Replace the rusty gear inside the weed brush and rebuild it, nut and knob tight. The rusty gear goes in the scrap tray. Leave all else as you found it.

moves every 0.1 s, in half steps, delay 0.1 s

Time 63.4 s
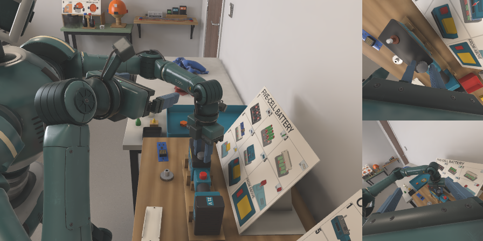C531 R486560383543526587588512453110e464607293 L522635422500600500541500409035e477583482

L500498500500620500500
L500500500500620500500
L500502500500620500500
L500500500500620500500
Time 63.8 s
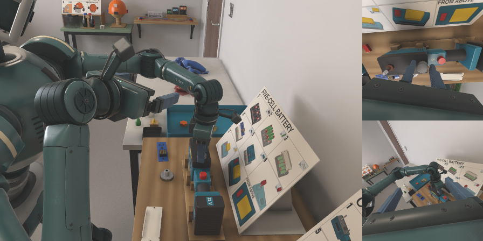C531 R486560383543526587588512453110e464607293 L522635422500600500455500411035e477582482

L500500500500620500500
L500500500500618500500
L500500500499618499500
L500500500499620499500
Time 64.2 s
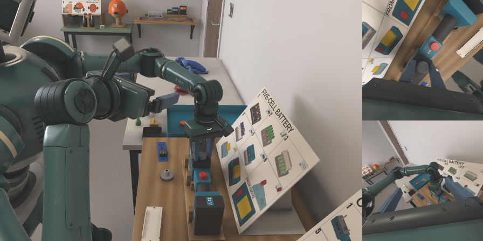C531 R486560383543526587588512453110e464607293 L522635422500600500402500479035e477582482

L500500500500620500500
L500500500501620501500
L500500500500620500500
L500500500500620500500
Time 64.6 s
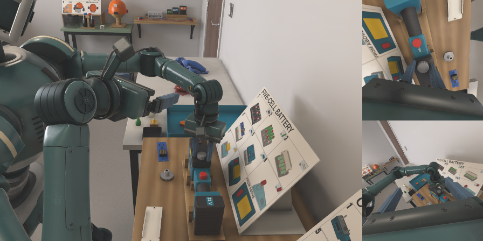C531 R486560383543526587588512453110e464607293 L522635422500600500422500563035e477581482

L500500500500620500500
L499500499500612500465
L500500500500570500500
L500500500500526500500
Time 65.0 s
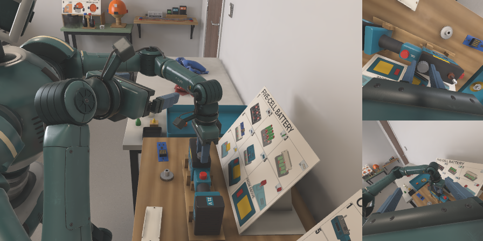C531 R486560383543526587588512453110e464607293 L522635422500600500485500599027e477581482

hold
L501500499500492500500
L501500499500450500500
L501500499500404500500
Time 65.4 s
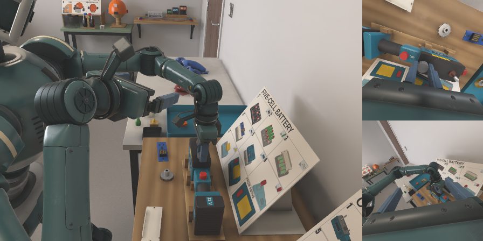C531 R486560383543526587588512453110e464607293 L522635422500600500473500596026e477581482

L501500499500382500500
L501500499500380500500
L501500499500380500500
L501500499500378500500e500496500
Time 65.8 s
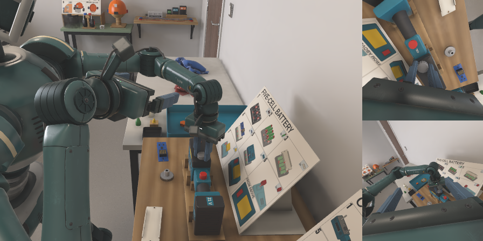C531 R486560383543526587588512453110e464607293 L522635422500600500409500541026e477582482

L501500499500378500500
L501500499500380500500
L501500499500380500500
L501500499500378500500
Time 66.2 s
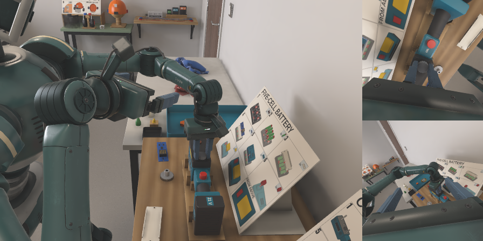C531 R486560383543526587588512453110e464607293 L522635422500600500410500455026e477581482

L501500499500378500500
L501500499500378500500
L501498499500378500500
L501498499500378500500
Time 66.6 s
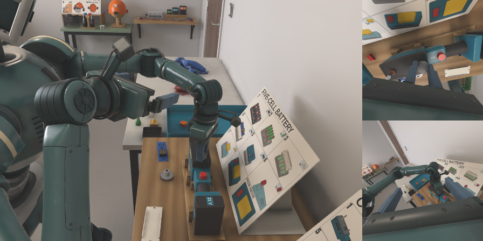C531 R486560383543526587588512453110e464607293 L521635422500600500479500402026e477582482

L501498499500380500500
L501498499500380500500
L503498500500378500500
L503498500500378500500
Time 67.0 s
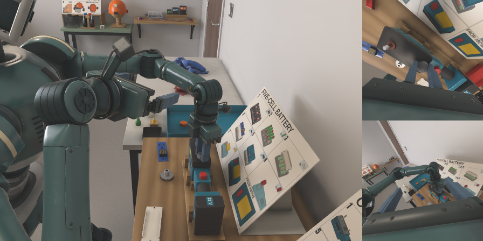C531 R486560383543526587588512453110e464607293 L522635422500600500563500422026e477583482

L501500499500380500500
L501498499500380500500
L500496500500380500500
L501496501500388500500
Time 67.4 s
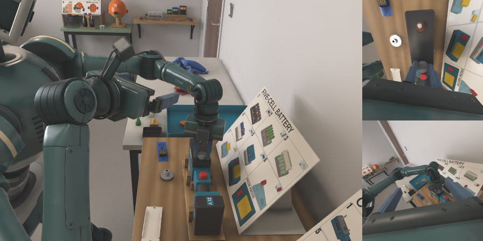C531 R486560383543526587588512453110e464607293 L522634422500600499600500500026e477584482

L501498501500430500500
L500498500500474500500
hold
L500500500
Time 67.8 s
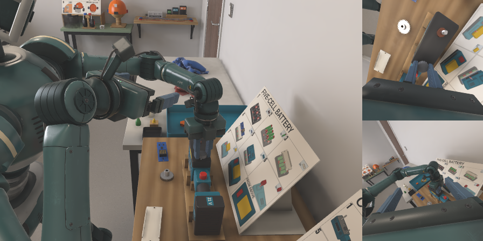C531 R486560383543526587588512453110e464607293 L522634422500600499595500532026e477585482

L500498500500502500500
L500480508500508500500
L498460523500518500500
L492458557500530500500
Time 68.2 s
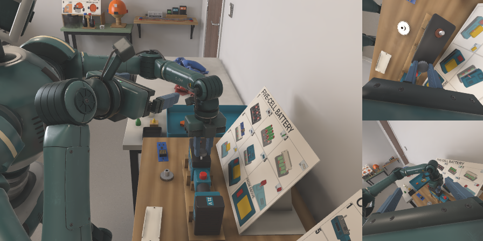C531 R486560383543526587588512453110e464607293 L522630424500600499597500525026e477583484

L489468589500542500500
L486486612500548500500
L486500618501550501500
L486522615501552501500
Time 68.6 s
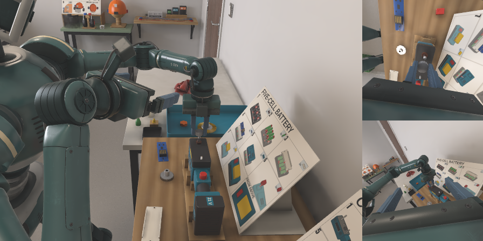C531 R486560383542526587588512453110e464607293 L519626446500600499600500492026e468581500

L486542609500552500500
L487556605500552500500
L489560603500552500500
L489562601500550500500e444510546
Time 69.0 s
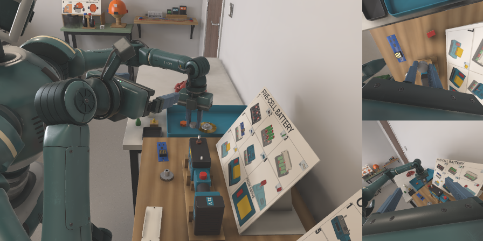C531 R486560383542526587588512453110e464607293 L515636469500600499589500454026e455585513

L487564602500550500500
L487564602501550499500
L489564601501552499500
L490566599500552500500
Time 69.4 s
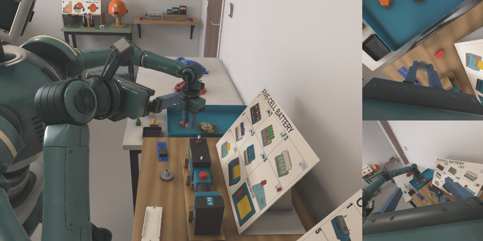C531 R486560383543526587588512453110e464607293 L512650491500600500566500425026e444587521

L490570596500550500500
L490574591499550499500
L490576582500550497500
L494572561501542499500
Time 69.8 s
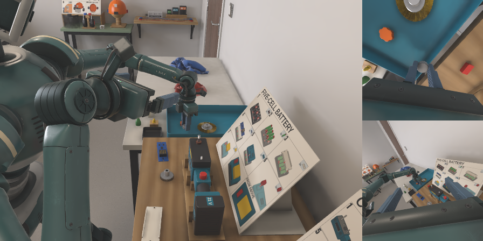C531 R486560383543526587588512453110e464607293 L510666511500600499534499406026e439591523

L496562535501534499500
L500546514500520500500
L500532503
L500516500500502500500
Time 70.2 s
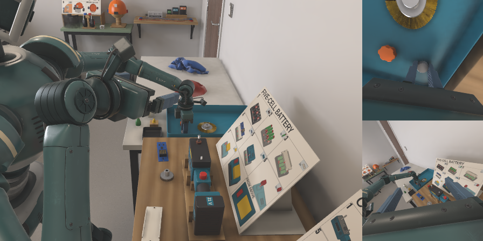C531 R486560383543526587588512453110e464607293 L509677516500600499518500402026e440595521

hold
hold
L500504500500500500510
hold
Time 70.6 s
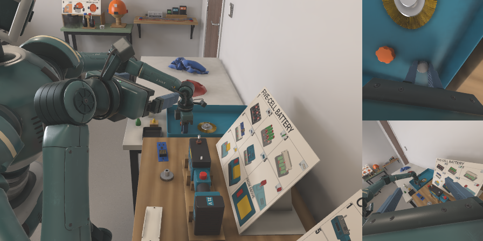C531 R486560383543526587588512453110e464607293 L509677516500600500518500402030e440595522

hold
hold
L500496500
L500476500
L500452497497506500540
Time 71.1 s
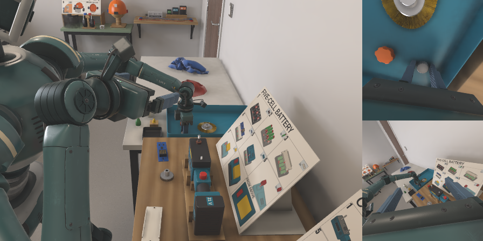C531 R486560383543526587588512453110e464607293 L509677516500600500518500402036e439594522

L501430487491526497540
L502418472486544497540
L508420443482554496534
L510432415480558495500e506480500
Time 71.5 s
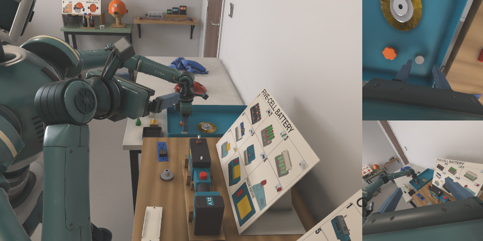C531 R486560383543526587588512453110e464607293 L510661512501600492495492400062e437589524

L511442399480558492500
L512444392479560488500
L514446388479560485500
L514446388479560485500
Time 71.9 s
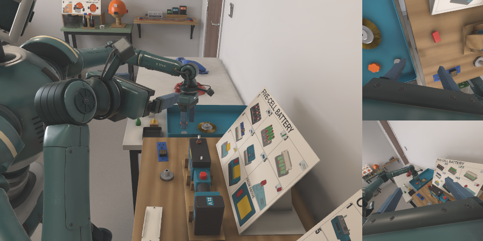C531 R486560383543526587588512453110e464607293 L513649490502597476452480415082e441587522

L514446388479558482500
L514448388477558478500
L512448387478558476500
L512448387478556473500e542498471
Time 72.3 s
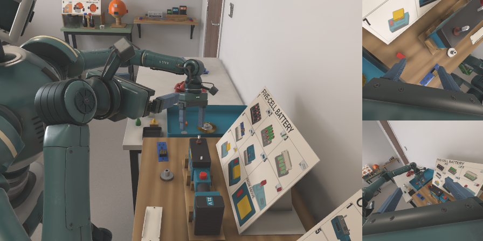C531 R486560383543526587588512453110e464607293 L516637465502592461417479447082e449588518

L514452388478554471500
L514458394480550472500
L511468411484540476500
L509478433488528480500
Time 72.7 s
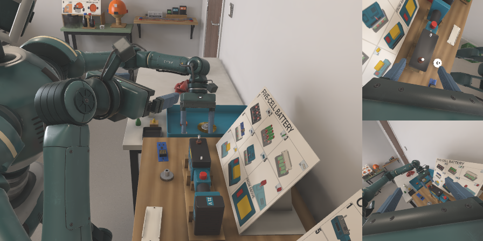C531 R486560383543526587588512453110e464607293 L520627442502585447401493486082e457589511

L504490465491514489500
hold
L500500500500500500500
hold
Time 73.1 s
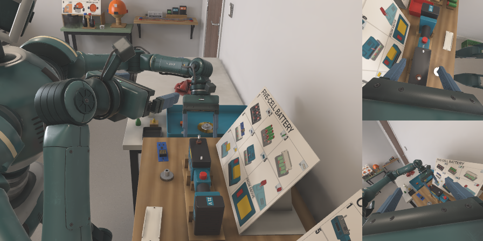C531 R486560383543526587588512453110e464607293 L521625435503582443400500495082e459590509

hold
hold
hold
L501526501
